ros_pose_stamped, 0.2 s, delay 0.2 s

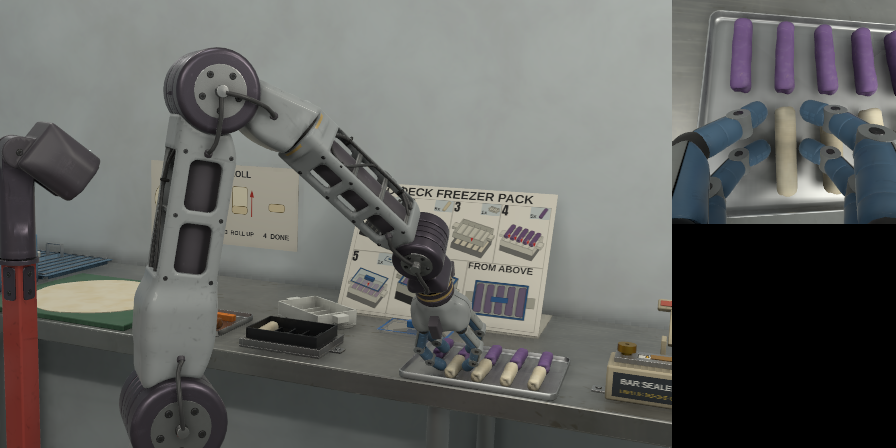R 725 -278 31, 59 -9 -80, 2 -99 12, 26, tips 18 -21 147, 18 21 147, -18 21 147, -18 -20 146. Base. Camera -554 -595 432, 91 38 -14, 39 -92 3
pose: {position: {x: 0.7246, y: -0.2777, z: 0.0315}, orientation: {x: 0.948, y: 0.031, z: 0.311, w: 0.055}}
gripper: {position: 0.0256}
thumb: {thumb_x: 0.0184, thumb_y: -0.0206, thumb_z: 0.1468}
index: {index_x: 0.0184, index_y: 0.0210, index_z: 0.1467}
middle: {middle_x: -0.0184, middle_y: 0.0208, middle_z: 0.1465}
ring: {ring_x: -0.0184, ring_y: -0.0203, ring_z: 0.1462}
base: {forward: 0.0000, left: 0.0000, turn_left: 0.000}

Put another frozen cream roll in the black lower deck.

pose: {position: {x: 0.7243, y: -0.2788, z: 0.0303}, orientation: {x: 0.949, y: 0.028, z: 0.311, w: 0.047}}
gripper: {position: 0.0149}
thumb: {thumb_x: 0.0184, thumb_y: -0.0146, thumb_z: 0.1468}
index: {index_x: 0.0184, index_y: 0.0165, index_z: 0.1467}
middle: {middle_x: -0.0184, middle_y: 0.0158, middle_z: 0.1465}
ring: {ring_x: -0.0184, ring_y: -0.0168, ring_z: 0.1462}
base: {forward: 0.0000, left: 0.0002, turn_left: 0.000}
